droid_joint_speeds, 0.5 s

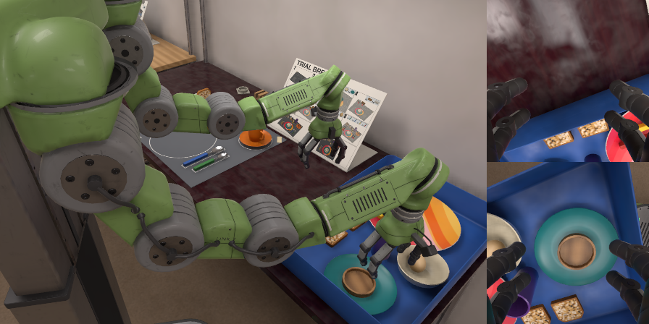R joints -8 24 34 49 51 -135 -132, 611 -128 147, 0 0 -100, -98 -19 0, 85, tips 19 -50 147, 18 50 146, -18 50 146, -18 -50 147. L joints 8 14 50 42 130 134 -53, 588 265 150, -1 1 -100, 100 8 0, 83, tips 18 50 146, 18 -50 147, -18 -49 147, -18 49 146. Torso joints 778. Base. Camera 204 -597 823, 13 79 -60, 99 -17 0

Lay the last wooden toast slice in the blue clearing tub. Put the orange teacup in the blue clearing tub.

[0.00, 0.00, 0.00, 0.00, 0.00, 0.00, 0.00, 0.33, 0.000, 0.000, 0.000, 0.000, 0.000, 0.000, 0.000, 0.000, 0.000, 0.000, 0.000, 0.000, 0.00, 0.00, 0.00, 0.00, 0.00, 0.00, 0.00, 0.34, 0.000, 0.000, 0.000, 0.000, 0.000, 0.000, 0.000, 0.000, 0.000, 0.000, 0.000, 0.000, 0.000, -0.013, 0.126, 0.108]
